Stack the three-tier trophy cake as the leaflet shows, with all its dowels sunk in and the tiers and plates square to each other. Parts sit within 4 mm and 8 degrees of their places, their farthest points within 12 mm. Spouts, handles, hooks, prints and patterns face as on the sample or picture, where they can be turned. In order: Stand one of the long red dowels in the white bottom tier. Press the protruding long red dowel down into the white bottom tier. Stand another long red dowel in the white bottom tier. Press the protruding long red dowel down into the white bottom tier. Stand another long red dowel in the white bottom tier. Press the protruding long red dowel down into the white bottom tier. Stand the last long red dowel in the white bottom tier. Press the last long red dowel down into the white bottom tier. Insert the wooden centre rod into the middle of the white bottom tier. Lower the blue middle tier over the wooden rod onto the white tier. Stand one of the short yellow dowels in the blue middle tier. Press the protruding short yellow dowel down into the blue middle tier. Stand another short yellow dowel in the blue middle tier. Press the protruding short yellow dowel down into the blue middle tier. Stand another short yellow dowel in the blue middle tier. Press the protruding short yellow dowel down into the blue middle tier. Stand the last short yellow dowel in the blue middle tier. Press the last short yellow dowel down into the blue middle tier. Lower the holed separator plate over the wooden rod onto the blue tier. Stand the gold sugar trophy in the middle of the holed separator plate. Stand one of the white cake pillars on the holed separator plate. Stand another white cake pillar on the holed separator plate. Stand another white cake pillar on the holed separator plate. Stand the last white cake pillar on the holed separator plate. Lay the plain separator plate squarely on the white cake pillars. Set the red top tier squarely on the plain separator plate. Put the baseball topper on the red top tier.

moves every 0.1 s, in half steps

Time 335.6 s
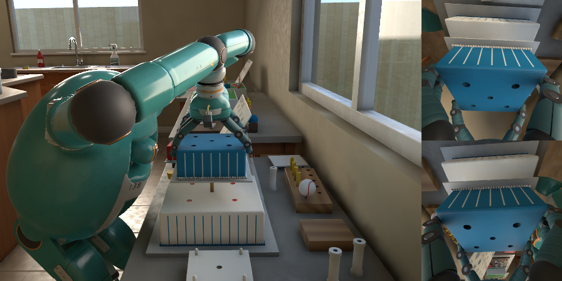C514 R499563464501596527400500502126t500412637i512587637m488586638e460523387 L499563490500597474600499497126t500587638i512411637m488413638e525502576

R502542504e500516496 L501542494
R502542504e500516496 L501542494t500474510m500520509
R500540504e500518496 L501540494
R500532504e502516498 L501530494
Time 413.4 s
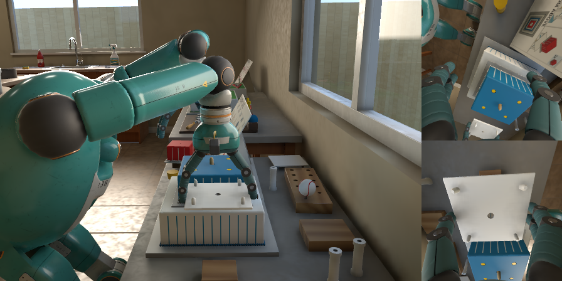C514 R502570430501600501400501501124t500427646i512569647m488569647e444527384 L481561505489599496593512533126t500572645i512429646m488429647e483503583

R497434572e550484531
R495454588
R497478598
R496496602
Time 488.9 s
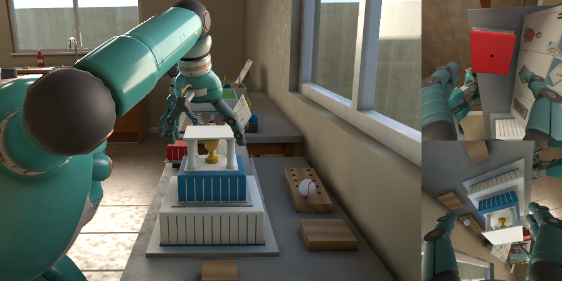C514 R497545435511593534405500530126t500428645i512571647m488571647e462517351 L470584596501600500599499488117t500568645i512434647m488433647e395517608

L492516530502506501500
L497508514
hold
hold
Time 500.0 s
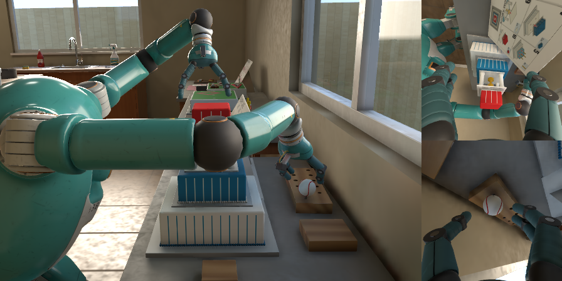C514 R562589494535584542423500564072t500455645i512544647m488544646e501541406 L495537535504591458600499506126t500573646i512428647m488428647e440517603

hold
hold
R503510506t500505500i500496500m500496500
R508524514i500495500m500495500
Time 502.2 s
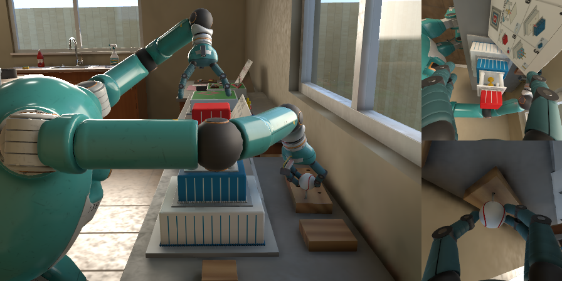C514 R565592499535584542423500564041t500471645i512529647m488529646e502543412 L495537535504591458600499506126t500573646i512428647m488428647e439516603

R490428497
R481412494
R467406489
R456408485497498501500e492446473
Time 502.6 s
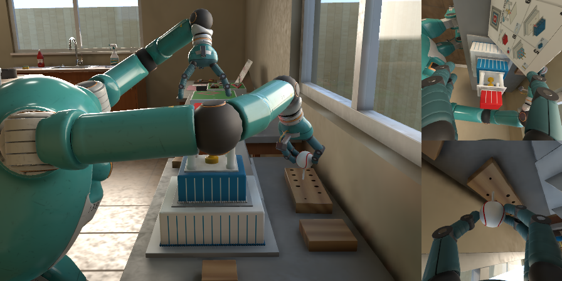C514 R561574497535584542423500564040t500471645i512528647m488529646e501534409 L495537535504591458600499506126t500573646i512428647m488428647e439516603

R451408485e491444475
R450408484497498501500e488444477
R448408483497498501500
R447412484497498501500
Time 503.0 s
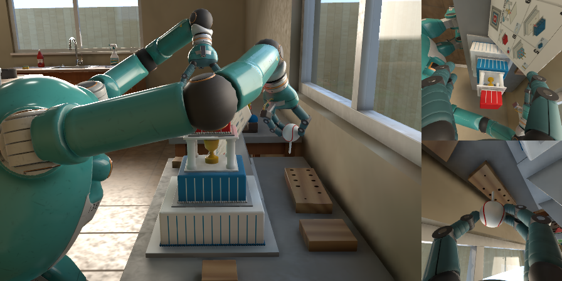C514 R550554493535584541422502563040t500471645i512528647m488529646e498522403 L495537535504591458600499506126t500573646i512428647m488428647e439517603

R447410484497498501500
R448410483497498501500
R448410483497498501500e480448491
R450410484496498503500e478448495
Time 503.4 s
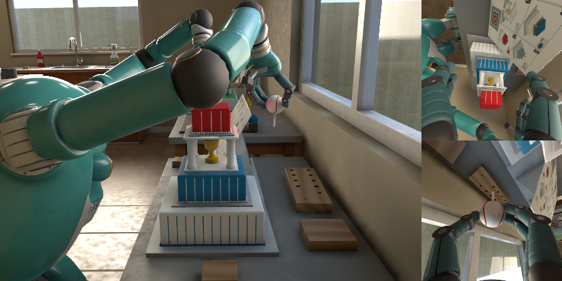C514 R538534489534585540421503562040t500471645i512528647m488529646e494512400 L495537535503591458600499506126t500573646i512428647m488428647e439517603

R450410484e478450499
R445412483497498501500
R434426479497498501500
R422446475497498501500
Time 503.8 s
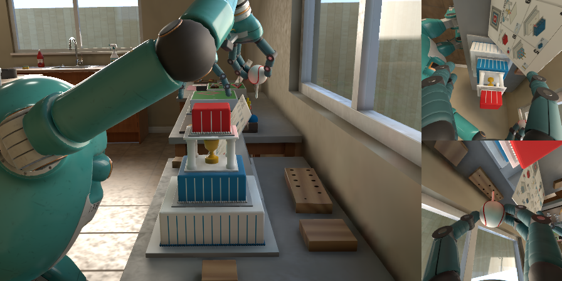C514 R525515485533586539420503560040t500471645i512528647m488529646e489502399 L495537535504591458600499506126t500573646i512428647m488428647e440517603

R413476470497498501500
R407502469497498501500e479488456
R417518472497498501500e481492460
R430522477497498501500e488498468
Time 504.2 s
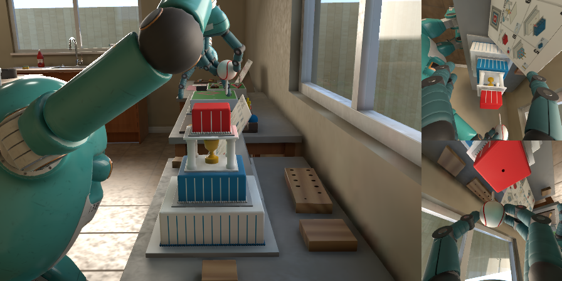C514 R506514479533587537420505559040t500471645i512528647m488529646e485499391 L495537535504591458600499506126t500573646i512428647m488428647e440517603

R451518485e493500480
R471512491499498502500e495500488
R489506496
R496502500
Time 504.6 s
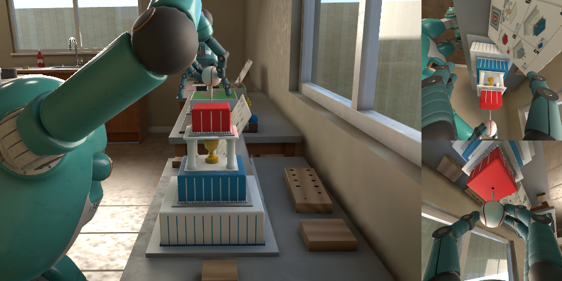C514 R499517476532587537419505559040t500471645i512528647m488529646e484499387 L495537535504591458600499506126t500573646i512428647m488428647e439516603

R499500502499500502500
hold
R500500500500500500500
R499502497504500497500
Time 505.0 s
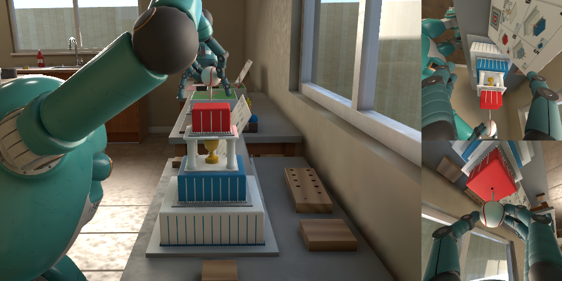C514 R499517477532587537419505559040t500471645i512528647m488529646e484499388 L495537535504591458600499506126t500573646i512428647m488428647e439516603

R498504495505500496500
R498506495506500494500
R498506495506500494500
R499506497
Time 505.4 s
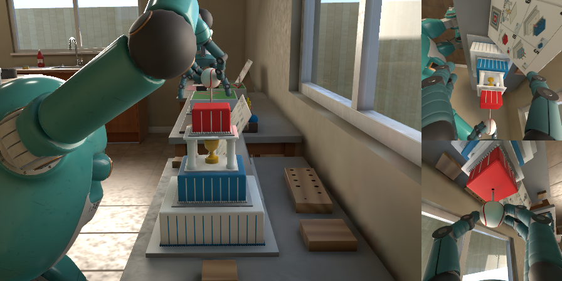C514 R498518476535584540419506559040t500471645i512528647m488529646e483500384 L495537535504591458600499506126t500573646i512428647m488428647e439516603

R500506500
R500510500
R500514500
R500516500
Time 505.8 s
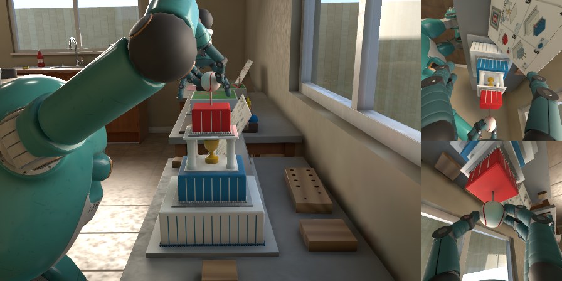C514 R498520476535584541419506559040t500471645i512528647m488529646e483501384 L495537535504591458600499506126t500573646i512428647m488428647e439516603

R500518500
R500522500
R500524500
R500524500
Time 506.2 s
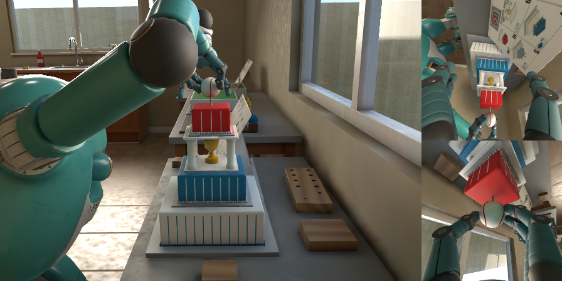C514 R498524476536584541419506559040t500471645i512528646m488529646e484503383 L495537535504591458600499506126t500573646i512428647m488428647e439516603

R500524500
R500524500
R500520500
R500514500
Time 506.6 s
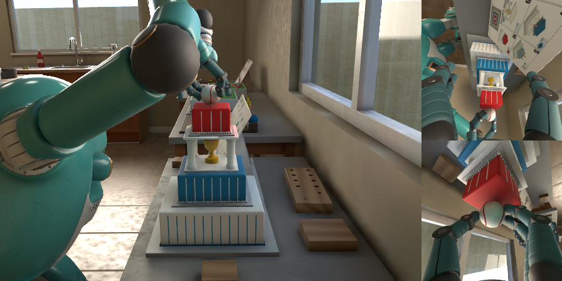C514 R498528476536584541419506559040t500471645i512528646m488529646e484505382 L495537535504591458600499506126t500573646i512428647m488428647e439516603

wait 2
R500504500t500505499i500496499m500496499
R500502500t500501500i500500501m500500501
R502500501t500499500i500502500m500502500
R500498500t500497500i500503500m500503500
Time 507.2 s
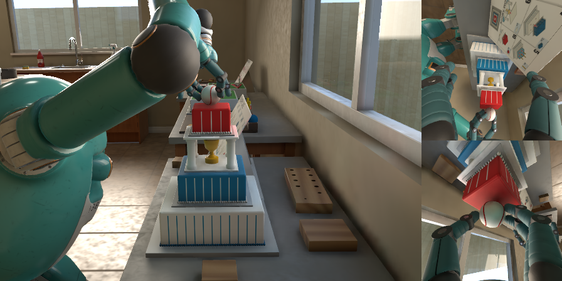C514 R498528475536584541419506559043t500470645i512529647m488530647e484505382 L495537535504591458600499506126t500573646i512428647m488428647e439516603

R496488495t500496500i500504500m500504500
R491476491t500492500i500508500m500508500
R486464483t500484500i500516500m500515500e483482489
R483456481t500478500i500522500m500522500e481478489
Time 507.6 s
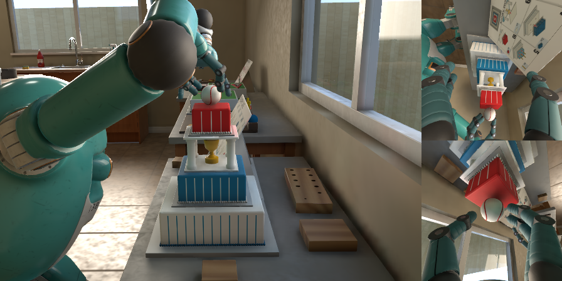C514 R497523473535584541419506559059t500462645i512537647m488538647e483503381 L495537535504591458600499506126t500573646i512428647m488428647e439516603

R485448482t500475501i500526500m500526500e484478496
R489440487t500472500i500525500m500525500e487478502
R495428493t500479500i500521499m500521499e490472515
R498418499i500513499e491468525
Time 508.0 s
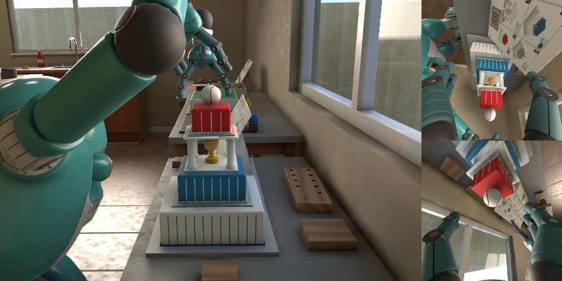C514 R494510470535584541419505559121t500430646i512568647m488568647e480497381 L495537535504591458600499506126t500573646i512428647m488428647e439517603

R500414500t500495499e490464531
R500416500m500501500e489464533
R502424501t500499500e490466531
R502436501e489470528
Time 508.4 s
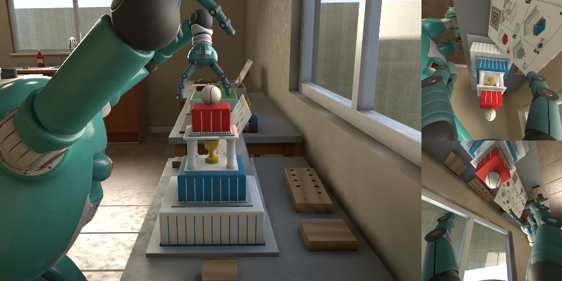C514 R494492470535584541419505559126t500425645i512574646m488574646e477490388 L495537535504591458600499506126t500573646i512428647m488428647e440516603

R500454500
R500474500
R500488500
R500496500
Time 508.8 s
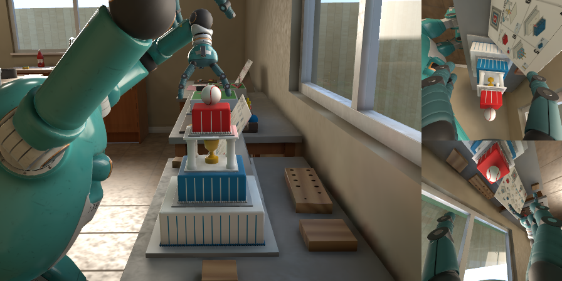C514 R494485470535584540419505559126t500425646i512574646m488574646e476486392 L495537535504591458600499506126t500573646i512428647m488428647e440517603

hold
hold
hold
hold
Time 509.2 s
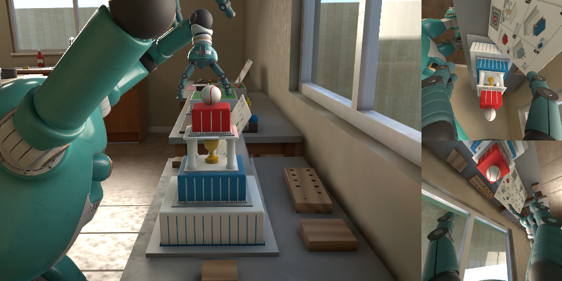C514 R494485470535584541419506559126t500425646i512574646m488574646e476486392 L495537535504591458600499506126t500573646i512428647m488428647e440517603

hold
hold
hold
hold
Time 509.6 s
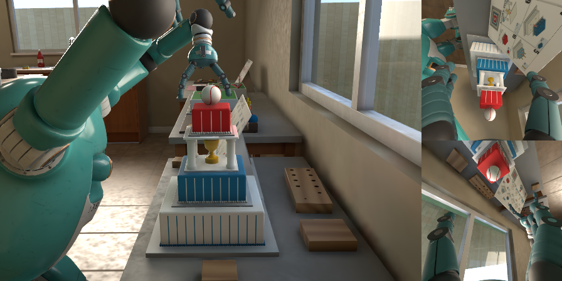C514 R494485470535584541419506559126t500425646i512574646m488574646e476486392 L495537535504591458600499506126t500573646i512428647m488428647e439517603

done
